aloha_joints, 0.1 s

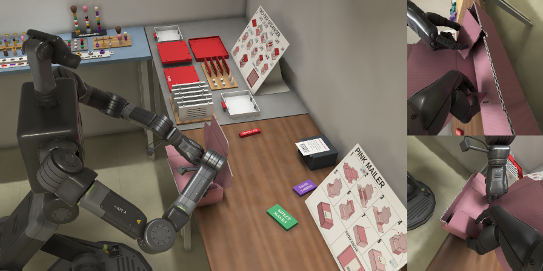R joints 53 30 -51 91 75 -83 -43, 462 -94 866, 2 -14 -99, 1 99 -14, 25, tips 20 23 123, 13 82 125, 7 45 63, -10 43 56, -22 41 51. L joints 36 31 -55 111 21 -62 -12, 484 82 831, 48 24 -84, -44 90 1, 0, tips 16 -37 107, 19 -50 108, 6 -45 62, -10 -43 56, -22 -42 51. Torso joints 303. Base. Camera 181 -1197 2088, 19 74 -65, 97 -24 1
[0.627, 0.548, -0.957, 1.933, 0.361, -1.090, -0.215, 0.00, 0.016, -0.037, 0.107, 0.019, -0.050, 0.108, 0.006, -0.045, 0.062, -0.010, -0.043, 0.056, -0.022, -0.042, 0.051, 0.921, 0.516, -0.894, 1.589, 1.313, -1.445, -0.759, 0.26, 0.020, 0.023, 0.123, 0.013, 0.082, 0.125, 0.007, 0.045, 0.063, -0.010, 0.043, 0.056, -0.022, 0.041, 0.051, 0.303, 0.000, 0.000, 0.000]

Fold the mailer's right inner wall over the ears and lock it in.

[0.628, 0.548, -0.957, 1.933, 0.360, -1.092, -0.215, 0.00, 0.020, -0.056, 0.094, 0.023, -0.034, 0.095, 0.006, -0.045, 0.063, -0.010, -0.043, 0.056, -0.021, -0.042, 0.051, 0.893, 0.527, -0.900, 1.566, 1.321, -1.439, -0.800, 0.08, 0.019, 0.052, 0.114, 0.020, 0.042, 0.115, 0.007, 0.045, 0.063, -0.010, 0.042, 0.056, -0.021, 0.041, 0.051, 0.302, 0.000, 0.000, 0.000]
